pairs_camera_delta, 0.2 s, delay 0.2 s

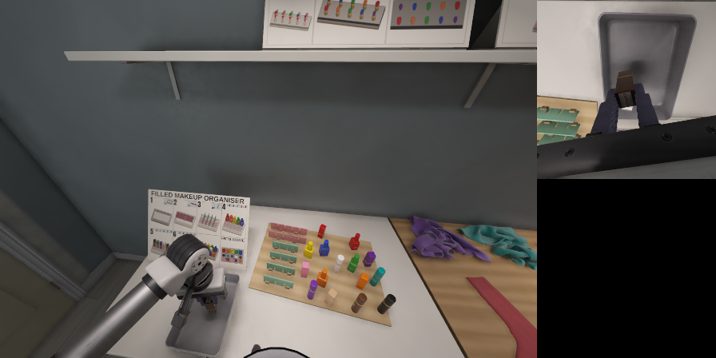R -166 338 503, 0 81 58, -99 6 -9, 22. Base. Camera 713, 0 -82 -57

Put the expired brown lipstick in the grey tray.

position x=+1 y=+46 z=+31 rotation rx=-0.6 ry=+0.2 rz=+0.7 grip=-22 | base forward=+0 left=+0 turn_left=+0.0
